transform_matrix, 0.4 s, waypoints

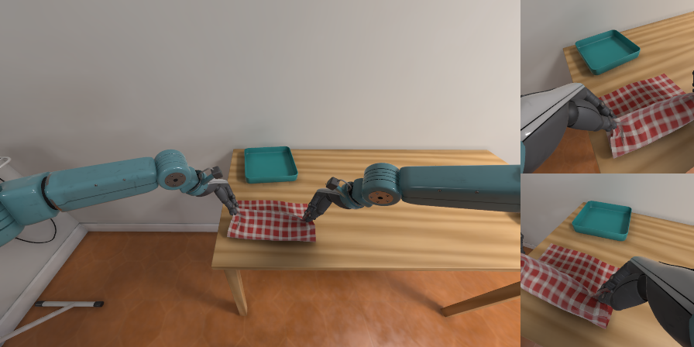R 481 -141 65, -29 51 -81, 93 -6 -37, 0, tips 14 44 124, 22 49 125, 4 49 126. L 504 79 73, -35 -48 -81, -93 5 37, 0, tips 15 -44 125, 23 -50 126, 4 -45 125. Base. Head 0 43. Camera 174 0 530, 73 0 -68, 0 -100 0
right matrix: 0.235 0.928 -0.291 0.481 0.856 -0.056 0.514 -0.141 0.460 -0.369 -0.807 0.065; gripper: 0.000; thumb: 0.014 0.044 0.124; index: 0.022 0.049 0.125; middle: 0.004 0.049 0.126
left matrix: 0.133 -0.927 -0.350 0.504 -0.877 0.054 -0.477 0.079 0.461 0.371 -0.806 0.073; gripper: 0.000; thumb: 0.015 -0.044 0.125; index: 0.023 -0.050 0.126; middle: 0.004 -0.045 0.125
base: 0.000 0.000 0.000
head: 0.001 0.752

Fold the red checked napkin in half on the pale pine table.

right matrix: 0.322 0.844 -0.428 0.501 0.851 -0.060 0.522 -0.143 0.415 -0.532 -0.737 0.053; thumb: 0.020 0.079 0.103; index: 0.017 0.022 0.110; middle: 0.005 0.035 0.117
left matrix: 0.212 -0.847 -0.488 0.528 -0.883 0.048 -0.466 0.077 0.418 0.529 -0.738 0.057; thumb: 0.020 -0.085 0.102; index: 0.017 -0.022 0.110; middle: 0.005 -0.034 0.117
head: 0.002 0.752
